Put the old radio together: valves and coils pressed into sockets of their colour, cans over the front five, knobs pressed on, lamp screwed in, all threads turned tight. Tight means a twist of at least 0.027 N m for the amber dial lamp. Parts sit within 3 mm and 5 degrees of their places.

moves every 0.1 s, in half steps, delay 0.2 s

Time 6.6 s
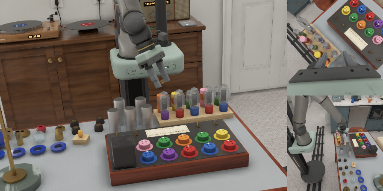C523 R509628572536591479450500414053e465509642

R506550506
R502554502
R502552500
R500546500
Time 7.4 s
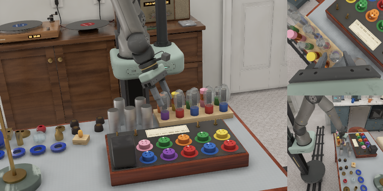C523 R511647573536591479450500413053e461519627

R500500500500500500460
R500500500500500500460
R500500500500500500460
R500500500500500500490
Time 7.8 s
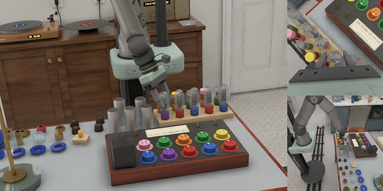C523 R511648573536591479450500414043e461520627

R500500500500500500490
R500500500500500500490
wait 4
R500472500
R498444494
R498428470
R500430442
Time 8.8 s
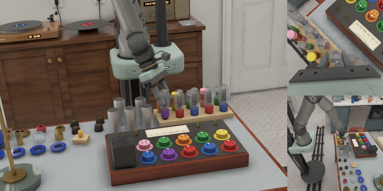C523 R511644573536591479450500413042e461518628

R500448420
R501466404
R500478396
R500478398500502500500
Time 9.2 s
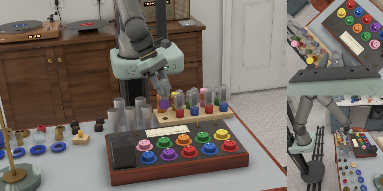C523 R510631559536591479450500413042e466514633

R500478398
R500478396
R500478396
R500478398498502500500
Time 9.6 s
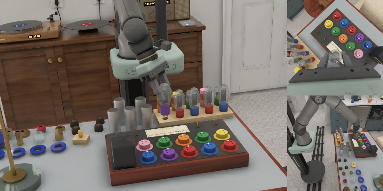C523 R511626536536591480449501414042e468522622

R500478398
R500480398
R499498402
R500520414
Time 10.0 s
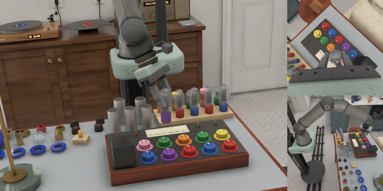C523 R510621513536591479449501414042e471534610

R500540444
R500546476
R498534494
R500518500
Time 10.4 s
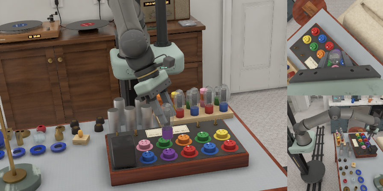C523 R510627498536591479449501414042e475552598

hold
R500502500
hold
hold
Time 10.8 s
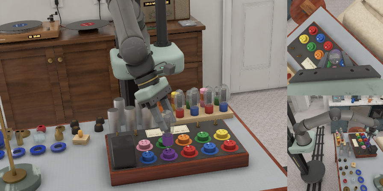C523 R510631498536591479449500414042e475554597

R500498500
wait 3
R502502500
R502504498500502500500
R502504498
R502502498
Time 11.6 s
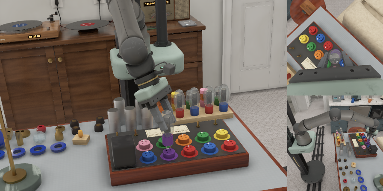C523 R510631498536591478449500414042e475554597

R500504500502500500500
R500506500
R500510500
R500514500
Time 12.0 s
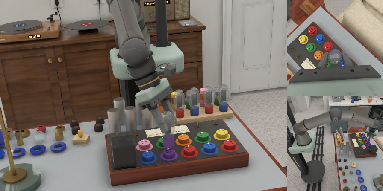C523 R511632498536591479448501415042e476555596

R500522500
R500528500
R500538500
R500550500
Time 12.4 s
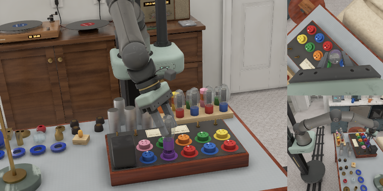C523 R511635498536591479448501415042e476557596

R498548502
R500536500502500502500
R500518502
R500500502
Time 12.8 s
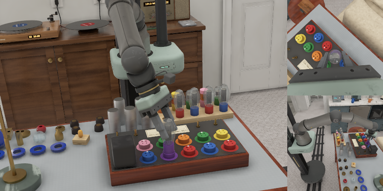C523 R511637497537590478448500415042e475558595

R500496502
R500494502
hold
hold
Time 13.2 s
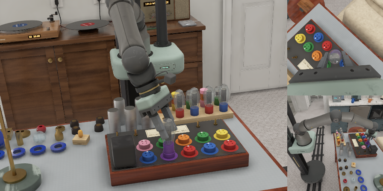C523 R511637497536591478448500415042e475557596

R500494500500500500511
hold
hold
R500502502502500500500
hold
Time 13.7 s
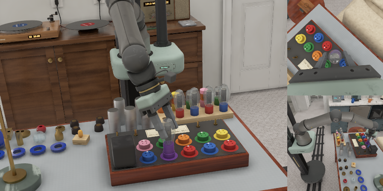C523 R511636497536591478448500415053e476557596

hold
R500476500
R500448504
R503424516
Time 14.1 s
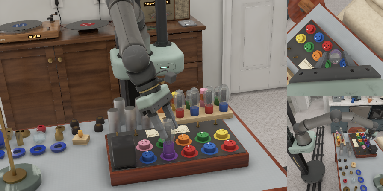C523 R511636498536591479448501415053e476557596

R504418530
R510430555500498502500
R514450577502496502500
R515476591502496502500
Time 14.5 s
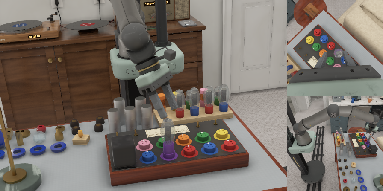C523 R512620502536591478448500415053e475547600

R515498597502496502500
R517508600502494502500
R517512598504494504500
R517512598
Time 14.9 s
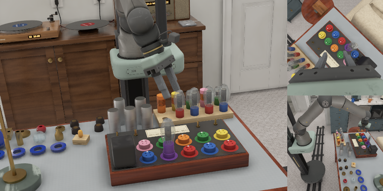C523 R515616523535592480451500413053e474529614

R519512600502496502500
R515512599502496502500
R517512598502496502500
R517512598502496504500
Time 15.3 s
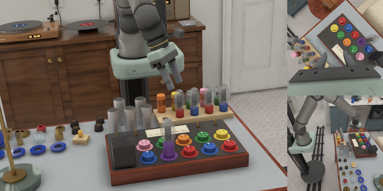C523 R519619545533593482454500411053e474518626

R517514598504496504500
R515526591504496502500
R512538579502496502500
R510542551
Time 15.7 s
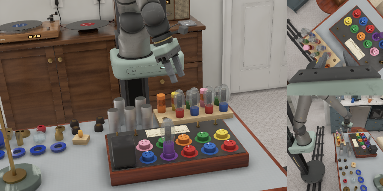C523 R523622566531594484456500410053e476510638

R506542523
R501532508
R498518502
R498508500
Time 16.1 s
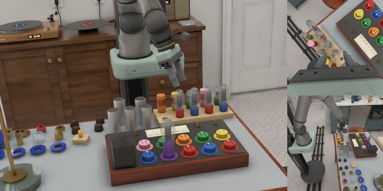C523 R524631576531594485457500410053e477509639

hold
hold
hold
hold
R500522498
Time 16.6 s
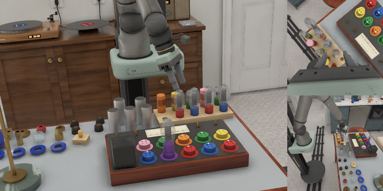C523 R524633576531594485457500410053e477510638

R502544498
R502556500
R502558502500498500500
R500550500
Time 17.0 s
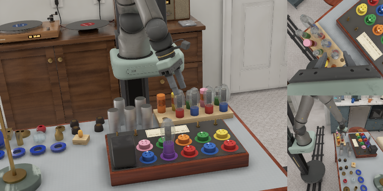C523 R524639576531594485457500410053e477512634

R500536500
R500518502
hold
hold
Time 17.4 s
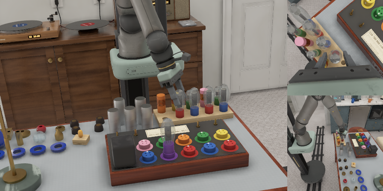C523 R524648576531594486458500409053e477518626

R500498500500500500460
R500500500500500500460
R500500500500500500460
R500500500500500500490
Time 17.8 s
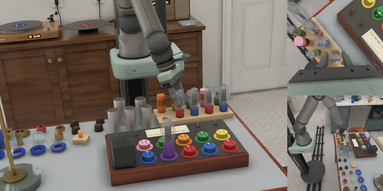C523 R524649576531594486458500409042e477518625

R500500500500500500490
R500500500500500500490
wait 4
R500472498
R499444492
R500428470e509472539
R502430442
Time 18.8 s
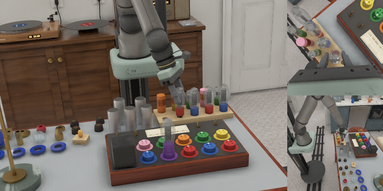C523 R524644575531594485458500409042e476517627

R502448418
R501468404
R504478396500502500500
R502476396
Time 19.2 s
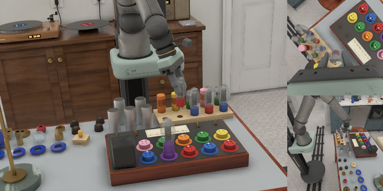C523 R524631561531594486458500409042e478514631

R502476398
R502478396
R504478396
R504478396
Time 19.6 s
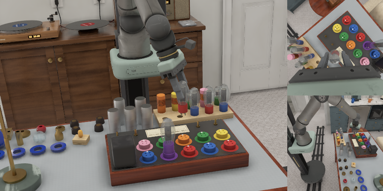C523 R525626539531594486457501410042e480522620

R502478396
R504480398
R503498402498502500500
R503520412
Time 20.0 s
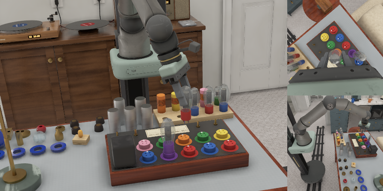C523 R526622516531594486457501410042e483536608

R500538444
R502546476
R500532494
R500520498
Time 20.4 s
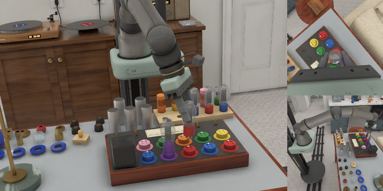C523 R526627501530594486457500410042e487556596

hold
hold
hold
hold
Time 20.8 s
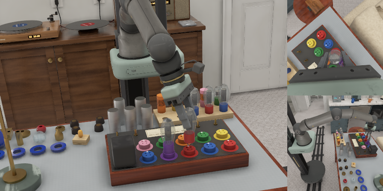C523 R526631500531594485457500410042e487558595

R500500500
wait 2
R500506500
R500512502502502498500
R500516500
R498516500500500500500
R500522500
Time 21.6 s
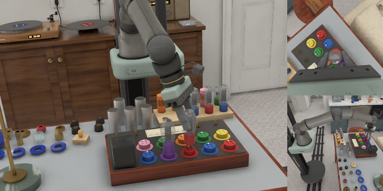C523 R526633500531594486456501410042e487559595

R500528500
R500538500
R500548500
R500548500
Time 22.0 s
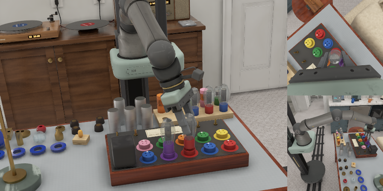C523 R526636500531594485456500410042e487560594

R500534500
R500516502
R500498502
R500494502
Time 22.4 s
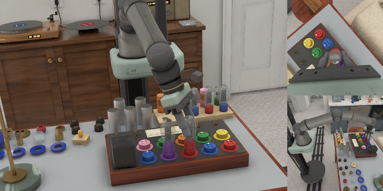C523 R526638500532593484456500410042e487561594

hold
hold
R500494500502500500511
hold
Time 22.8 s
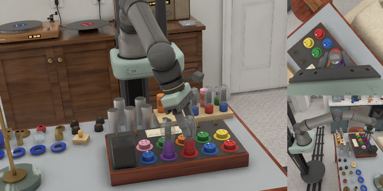C523 R526638500531594485456500410042e487561594

R500498502
hold
hold
hold
